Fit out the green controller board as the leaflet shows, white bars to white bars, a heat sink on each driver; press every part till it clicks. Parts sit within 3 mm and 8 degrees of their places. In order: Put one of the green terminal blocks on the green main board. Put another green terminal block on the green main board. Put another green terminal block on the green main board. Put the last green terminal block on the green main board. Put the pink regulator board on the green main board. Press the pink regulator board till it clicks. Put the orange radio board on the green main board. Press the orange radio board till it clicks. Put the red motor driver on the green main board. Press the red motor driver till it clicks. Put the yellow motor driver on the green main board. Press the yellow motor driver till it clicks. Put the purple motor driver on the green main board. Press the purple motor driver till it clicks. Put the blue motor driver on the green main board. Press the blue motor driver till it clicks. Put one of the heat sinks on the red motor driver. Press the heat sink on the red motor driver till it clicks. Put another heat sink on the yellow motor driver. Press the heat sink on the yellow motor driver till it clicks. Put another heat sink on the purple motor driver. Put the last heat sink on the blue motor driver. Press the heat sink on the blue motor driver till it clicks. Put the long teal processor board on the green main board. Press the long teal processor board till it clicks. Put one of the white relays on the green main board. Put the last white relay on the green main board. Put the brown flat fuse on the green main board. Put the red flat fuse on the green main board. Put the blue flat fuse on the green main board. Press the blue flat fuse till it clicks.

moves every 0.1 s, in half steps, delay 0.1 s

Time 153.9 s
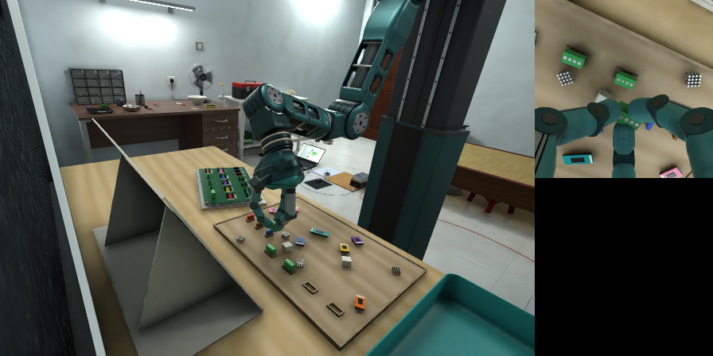C523 R504578378500600499448501585009t500489651i511506651m488507651e550531427

R423502612502512501500
R421502611502512501500
R420500613502514501500
R422500614502514501500
R422500614502512501500
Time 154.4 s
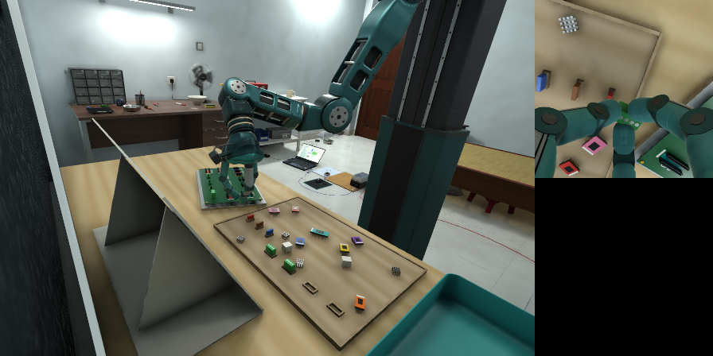C523 R484578408500600499458501591009t500489651i511506651m488507651e542530437

R423500612502512501500
R424500611502514501500
R428508604502514501500
R436516592502510501500
R459532559502506501500
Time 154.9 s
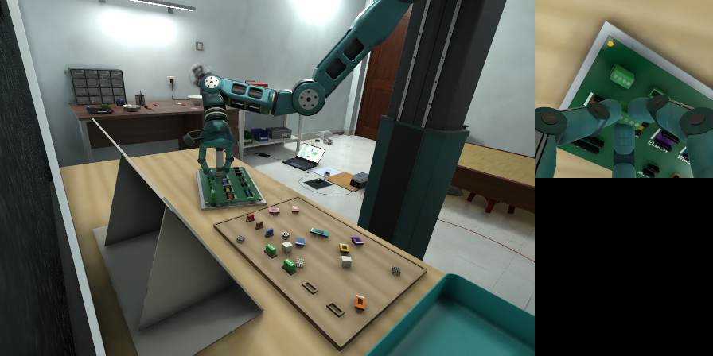C523 R464579436500600499469501595009t500489651i511506651m488507651e526522448

R481540526
R497530505
hold
Rt500511494i484491490m516491490
Rt500509496i487493493m513492493
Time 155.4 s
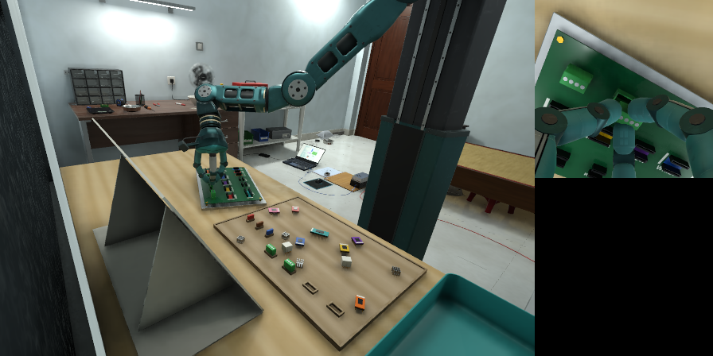C523 R460586442499600500471500596009t500489651i511507651m488507651e520516452

hold
hold
R501502498
hold
hold
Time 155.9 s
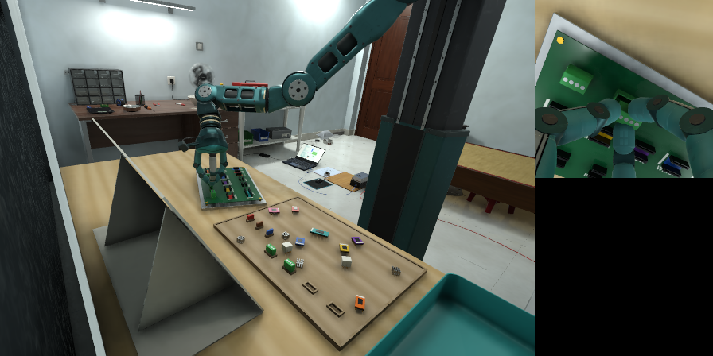C523 R460586442499600500471500596009t500488652i511507652m488507652e520517451

hold
R499502497504500498500
R499506494506500494500
R498506496506500494500
R498506499
R500506500
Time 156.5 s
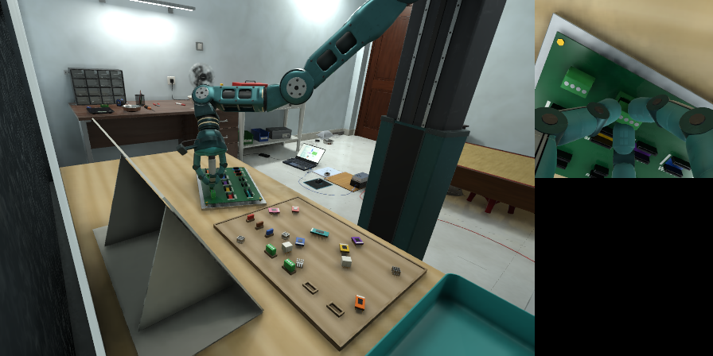C523 R460587441502600503471498596009t500488652i511507652m488507652e518515450

R502506501
hold
Rt500510495i486492492m515491491
Rt500512494i484491491m517490490
Rt500513493i482490489m518489488
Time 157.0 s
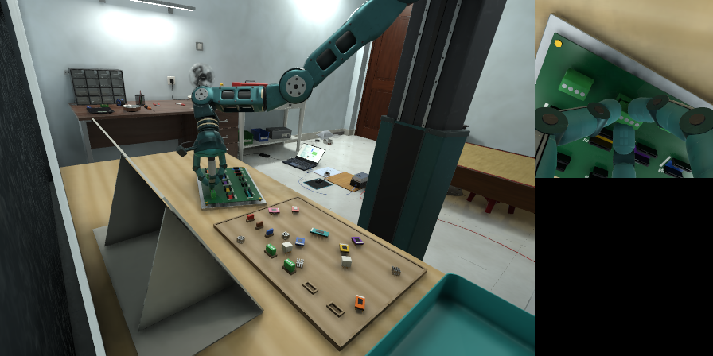C523 R460588441502600503471497596009t500488652i511507652m488507652e518515450

Rt500516490i478488485m522487484
R503500499t500520488i474486481m526485480
Rm527484480
Rt500517490i476487483m524486483
Rt500513493i481490488m519489487
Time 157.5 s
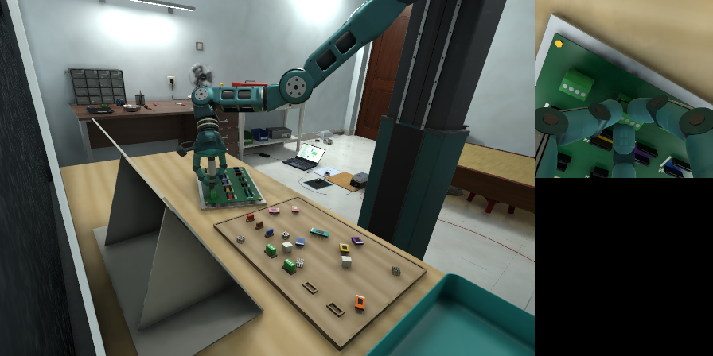C523 R460588441502600504471497596007t500490651i511506651m489507651e518515450

R502504501t500515492i478488486m522487485
R502508501t500517490i476487483m524486482
R502512501t500519488i473486480m527485480
R502514501i474486481
R502520501i474486481
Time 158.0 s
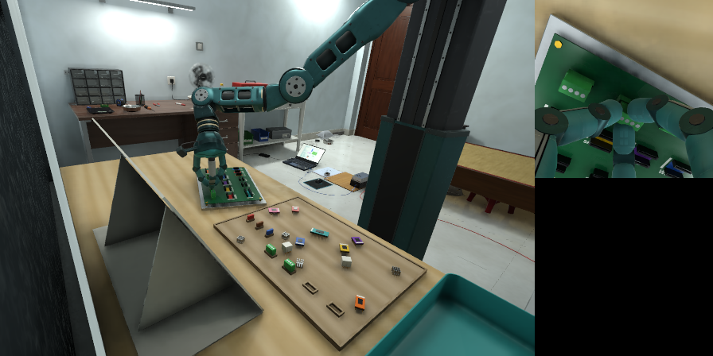C523 R460588441502600503471497596007t500490651i511506651m489507651e517514450

R502524501i474486481
hold
hold
R502508501
R502504501
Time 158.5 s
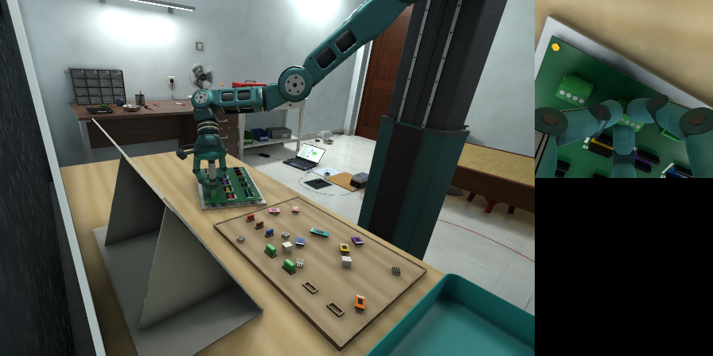C523 R460590441502600503471497596007t500490651i511506651m489507651e517514450

R502504501
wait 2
Rt500510495i486493492m515492492
Rt500500499i499500500m501500500
Rt500499500i501500500m499500500
Rt500499500i501500500m499501500
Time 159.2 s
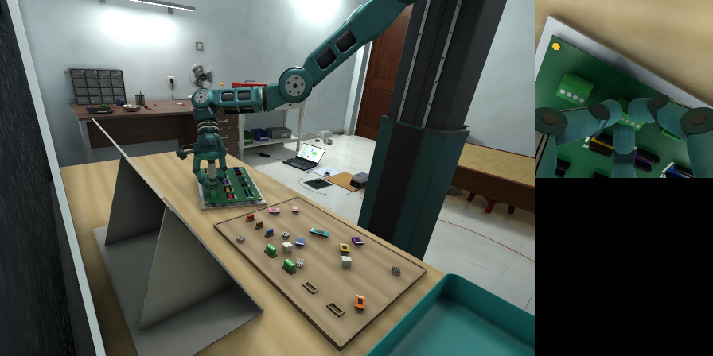C523 R460589441502600503471497596009t500489651i512507651m488507652e517514450

Rt500498500i501500500m499501500
Rt500497500i501501500m498501500
Rt500496499i502501499m497502499
Rt500498500i502501499m498501499
Ri502501499
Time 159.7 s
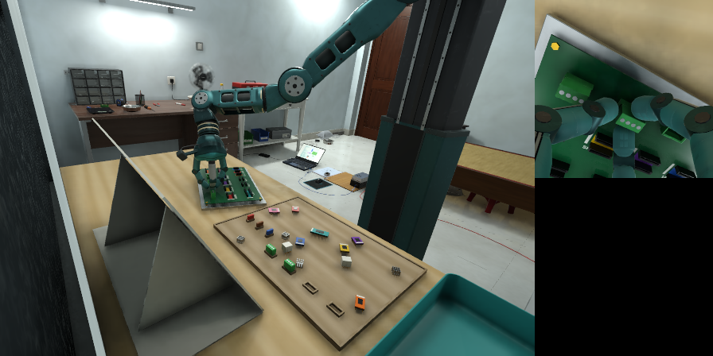C523 R460590441503600504471497596016t500485651i514508651m485508651e517514450

hold
Rt500498501i500500501m500500501
Rt500497501i501500501m499501501
Rt500497501i501501501
Rt500498501i501501501m499501501
hold
R500486500t500498500i502501500m498501500
R500464500i501501500m499501500
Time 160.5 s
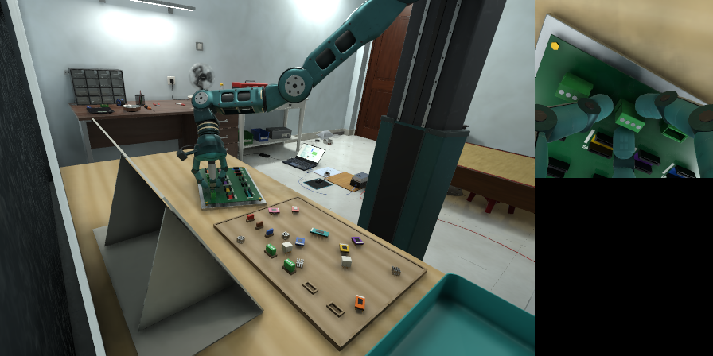C523 R460590441502600504471497596023t500481653i517510652m483510652e517514450

R512452481499498502500
R533454450499494502500
R558468418497490501500
R571486398497486501500
R577498388498486499500
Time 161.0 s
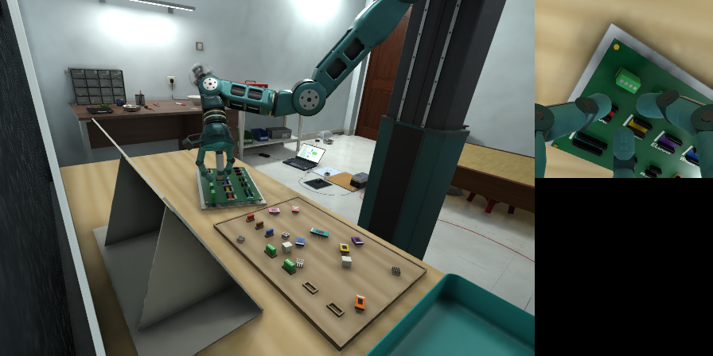C523 R468580429501600502466498594025t500479652i518511652m482510652e526522446

R578502386497486501500
R577502388496484500500
R576500389496484500500
R576500389497484501500
R577500388498486499500
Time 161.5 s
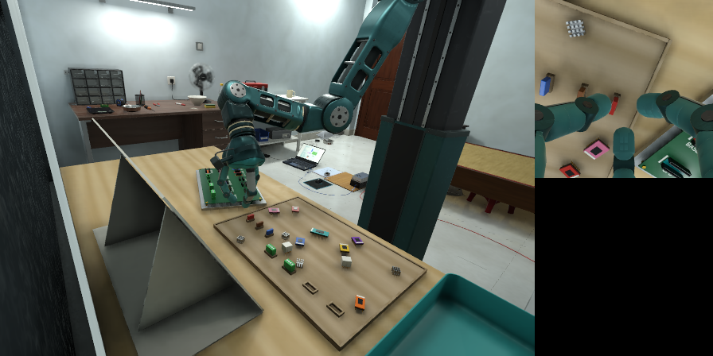C523 R489580399500600501453499588025t500479652i518511652m482510652e542530436

R577500388498486499500
R576500389498484499500
R574506393498484499500
R568516399498486499500
R554528421498490499500
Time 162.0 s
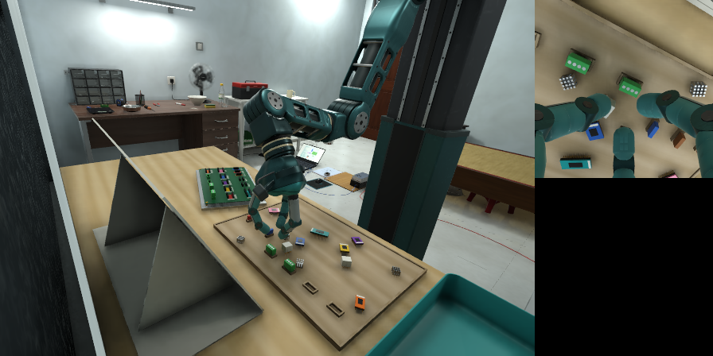C523 R509580370500600501441499581025t500479652i518511652m482510652e550531426

R532540452
R514536478497498501500
R503518492
hold
hold
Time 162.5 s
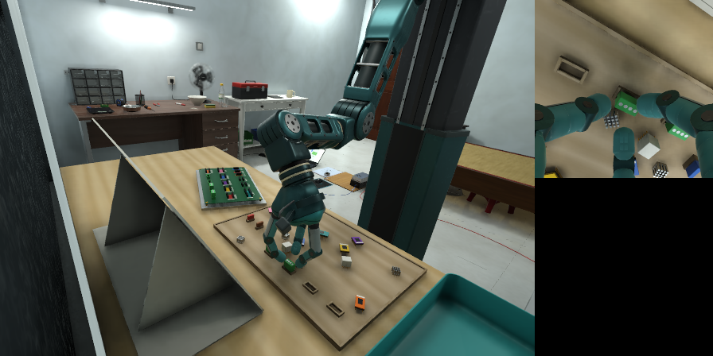C523 R515587361500600500438500579025t500479652i518511652m482510652e552530421

hold
hold
R500504500
R497510501
R497516501
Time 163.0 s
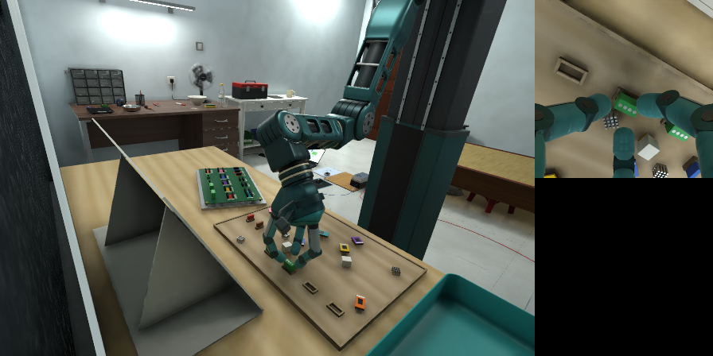C523 R515588361500600500438500579025t500479652i518511652m482510652e551530421

R500518500
R500516500
R500510500
R500504500
hold
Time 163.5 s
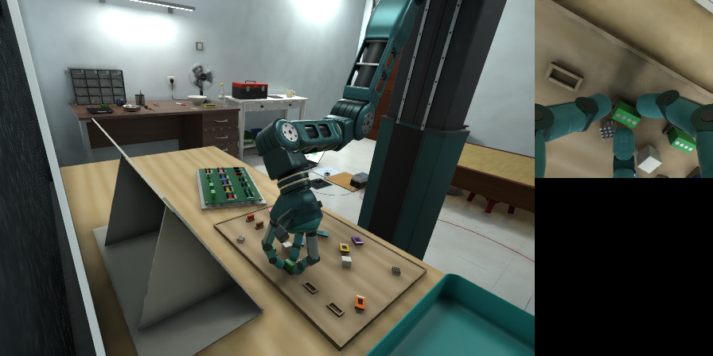C523 R515592361500600500438500579025t500479652i518511652m482510652e551530421

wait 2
Rt500504500i496498500m504498500
hold
Rt500504500i496498500m504498500
Rt500504500i496498500m504498500
Rt500504500i496498500m504498500
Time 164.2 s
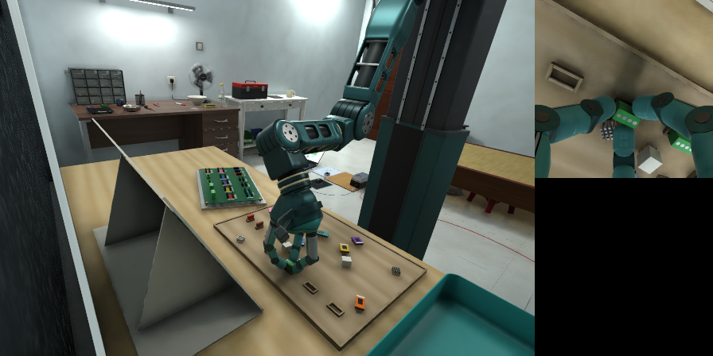C523 R515592361500600500438500579016t500484652i514508652m486508652e551530421

Rt500504500i496498500m504497500
Rt500503499i496498498m504498498
Rt500508495i489493493m512493493
Rt500514492i482489488m518489488
Rt500515492i481489487m520489487
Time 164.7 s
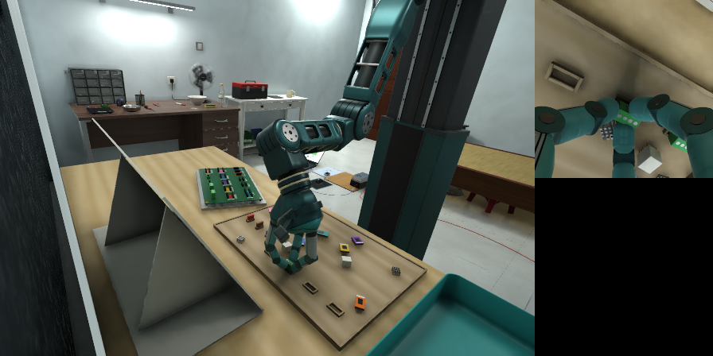C523 R515592361500600500438500579010t500487652i512507652m488507652e551530421

Rt500513493
hold
hold
R500494500
R500484500
R499466502501498498500
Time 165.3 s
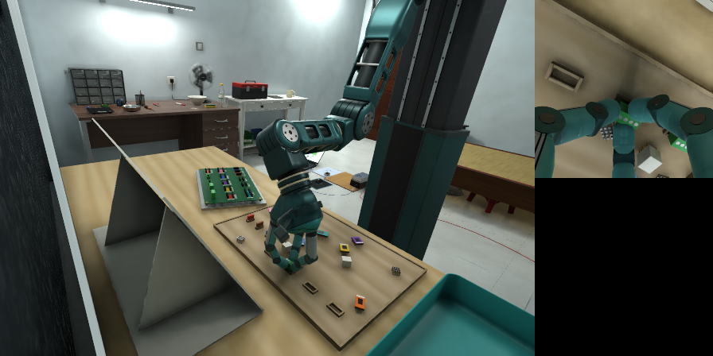C523 R515591361500600500438500579009t500488651i511507651m488507652e551530421

R490450508500492500500
R461444528499470502500
R431452547499448506500
R401468542494438517500
R382484530488438530500
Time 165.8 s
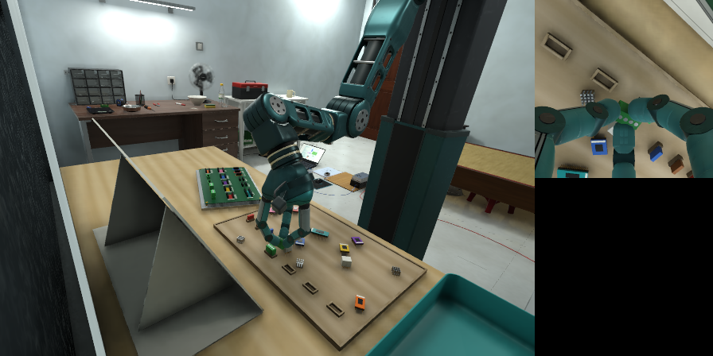C523 R508580366498600498424499565009t500488651i511507651m488507652e546528421

R374492525488440538500
R374494528493442541500
R379496543503440540500
R386498558512436538500
R397498575522432533500
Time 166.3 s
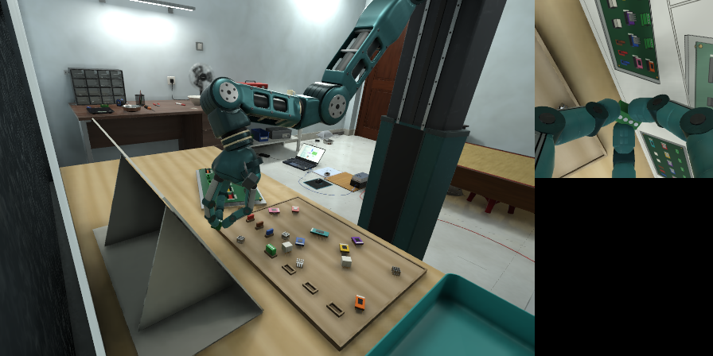C523 R475577374471594483405474516009t500488651i511507651m488507652e532521420

R409498589530428528500
R429498607536424518500
R452500619541424507500
R478502626543424496500
R499504627542424486500
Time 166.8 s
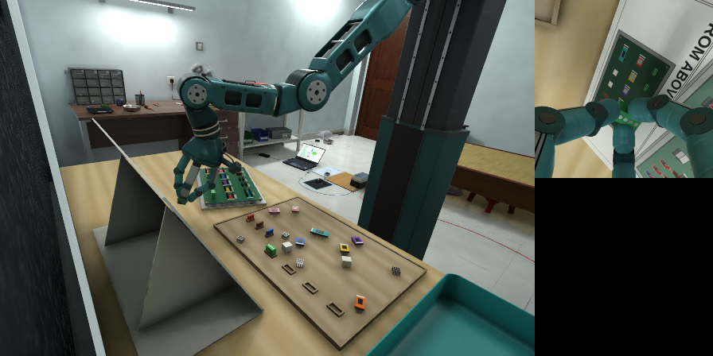C523 R453577399465592484424462447009t500488651i511507651m488507652e521514424

R523504625537426474500
R537504622531428465500
R532506623525424468500
R514506624518418476500
R496510620510416487500
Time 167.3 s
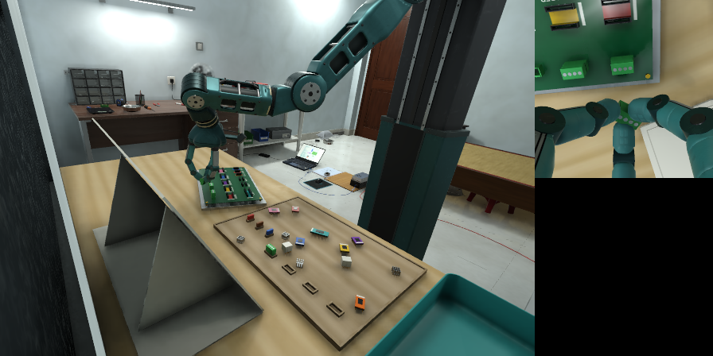C523 R458578433493600497474495403009t500488651i511507651m488507652e522517432

R481516606505424496500
R483532569502448501500
R491542530501474503500
R497532505i482491489m520489487
hold
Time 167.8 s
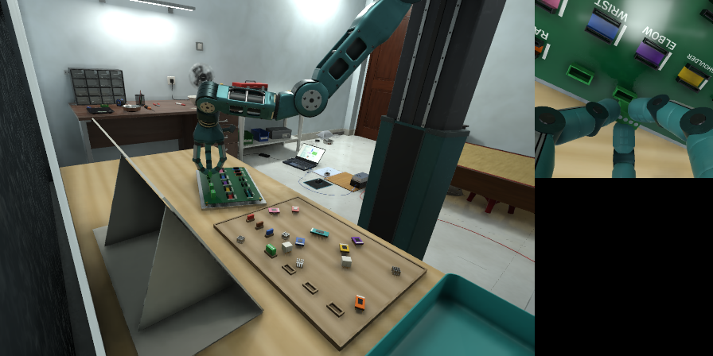C523 R456584455501600500528500404009t500488651i511507651m488507652e526522442

hold
hold
R501504503497500505500
R501508503493500507500i482491489m520490487
R501508503i482491489m520490487
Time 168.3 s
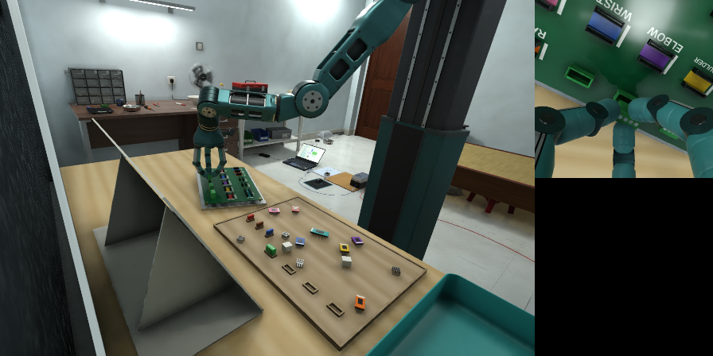C523 R456586455499600499529500404009t500488651i511507651m489507652e527522442

R500506500i481491489m520490487
R501508498i481491489m520490487
R500506500i481491489m520490487
R500504500i481491489m520490487
Ri481491489m520490487
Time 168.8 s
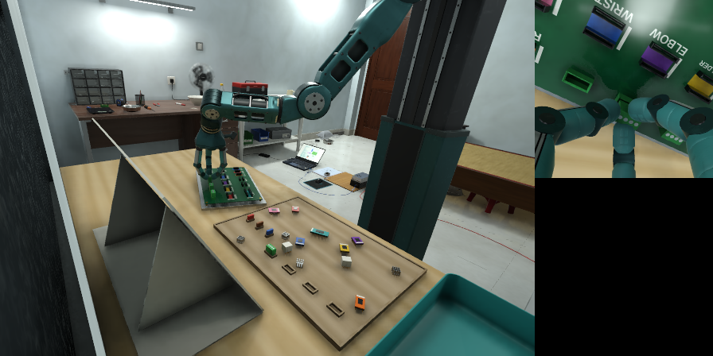C523 R456588455497600497529498404009t500488651i512507651m489507652e529523443

Ri481491489m520490487
Ri481491489m520490487
Rt500515492i478489486m523488484
R500506500t500518490i474487482m527486480
R500508500t500519489i474486481m527485479
R500510500i473486481m527486479
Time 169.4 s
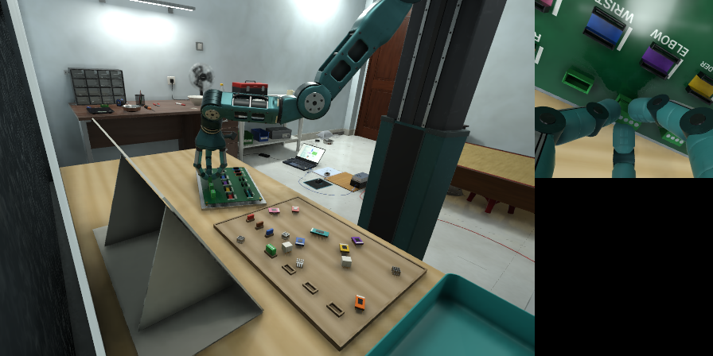C523 R456588456497600497529498404008t500488651i511507651m489506651e529523443

R500514500i474486481m527486479
R501520498i474486481m527486480
R501524498i474486481m527486480
Ri474486481m527486480
Ri474487481m527486479
